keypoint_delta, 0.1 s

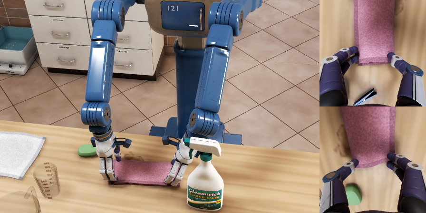R -197 1093 964, 12 99 -1, -18 1 -98, 66, tips 0 -42 145, 12 41 147, -12 41 146. L -10 1088 936, -41 91 3, 17 5 98, 68, tips 0 43 145, 12 -42 147, -12 -42 146. Camera 1113, -3 66 75, 100 5 0

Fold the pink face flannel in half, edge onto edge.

R500501501500500507498502498t500499500i500501500m500500500 L499500499500499496502500505t500500500i500499500m500499500
